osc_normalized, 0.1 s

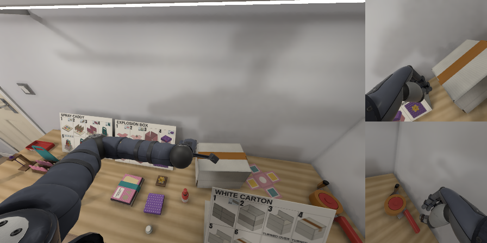R 437 -656 1050, 14 8 -99, 56 -83 1, 13, tips 15 32 125, 21 59 126, 4 62 125, -13 63 121, -27 66 109. L 487 73 1073, 18 -5 -98, -98 -9 -17, 0, tips 14 -49 121, 22 -47 124, 5 -50 125, -13 -51 122, -28 -53 110. Base. Camera 131 23 1567, 75 21 -63, 27 -96 0

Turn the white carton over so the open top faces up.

[0.092, 0.108, 0.015, -0.018, 0.005, 0.094, 0.95, 0.000, 0.010, 0.000, 0.000, -0.015, 0.000, 0.000, -0.010, 0.000, 0.000, -0.008, 0.000, 0.000, -0.009, 0.000, 0.005, 0.003, -0.005, -0.012, -0.004, 0.012, 1.00, 0.000, 0.000, 0.000, 0.000, 0.000, 0.000, 0.000, 0.000, 0.000, 0.000, 0.000, 0.000, 0.000, 0.000, 0.000, 0.000, 0.000, 0.000]
